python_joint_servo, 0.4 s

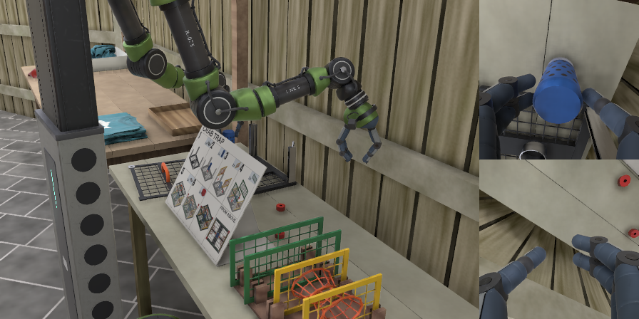R joints 14 10 96 -26 -75 -139, 553 -389 1045, 0 0 -100, -57 82 0, 29, tips 0 -24 145, 12 23 146, -12 23 146. L joints 19 16 58 18 -40 151, 582 369 871, -3 0 -100, 100 0 -3, 52, tips 0 35 146, 12 -34 147, -12 -34 147. Torso joints 832. Base. Camera -407 -1355 1582, 48 79 -38, 86 -52 0
right.servo_j([0.251, 0.180, 1.669, -0.452, -1.311, -2.432])
right.gripper.move(0.029)
right.move_thumb(0.000, -0.024, 0.145)
right.move_index(0.012, 0.023, 0.146)
right.move_middle(-0.012, 0.023, 0.146)
left.servo_j([0.327, 0.284, 1.021, 0.318, -0.690, 2.633])
left.gripper.move(0.052)
left.move_thumb(0.000, 0.035, 0.146)
left.move_index(0.012, -0.034, 0.147)
left.move_middle(-0.012, -0.034, 0.147)
torso.move(0.832)
base.move(0.000, 0.000, 0.000)

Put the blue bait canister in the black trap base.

right.move_index(0.012, 0.023, 0.147)
right.move_middle(-0.012, 0.023, 0.147)
left.servo_j([0.325, 0.286, 0.997, 0.324, -0.661, 2.622])
left.gripper.move(0.029)
left.move_thumb(0.000, 0.022, 0.144)
left.move_index(0.012, -0.024, 0.146)
left.move_middle(-0.012, -0.024, 0.146)
